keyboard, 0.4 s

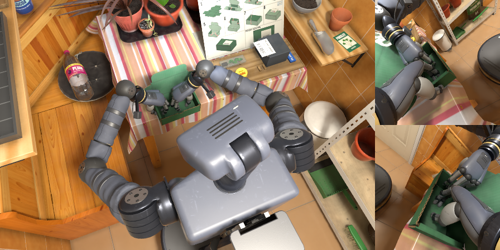R -24 1102 621, 0 100 0, -92 0 -39, 22, tips 15 28 124, 24 65 125, 6 65 125, -10 41 66, -21 39 59. L -129 1082 580, -3 100 -1, -96 -3 -28, 17, tips 16 -35 123, 23 -68 125, 6 -66 124, -10 -41 61, -22 -40 56. Base. Camera 1880, 0 90 43, 100 0 0

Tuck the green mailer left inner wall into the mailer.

R> z2 thumb -1 1 0 index 0 1 -1 L> k1 j3 x15 thumb 1 -5 -2 index -1 3 0 middle 0 3 -1 ring 0 0 -1 little 0 -1 -1
